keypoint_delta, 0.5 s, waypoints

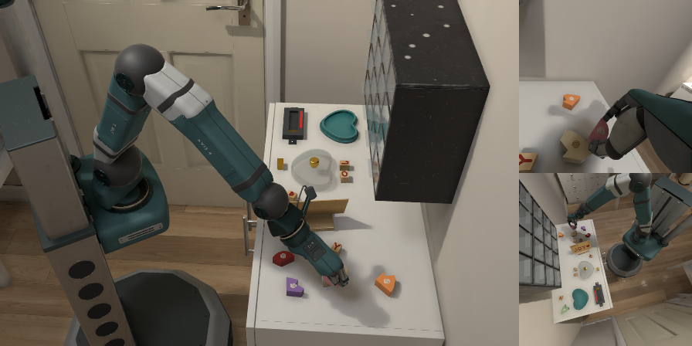R 139 987 691, 28 94 18, 59 -2 -81, 26, tips 15 18 124, 15 72 125, 6 45 65. Base. Camera 1855, -2 70 71, 100 2 0

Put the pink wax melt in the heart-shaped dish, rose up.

R533424671470503496467505535t501507499i501494499m500500500 B500500500
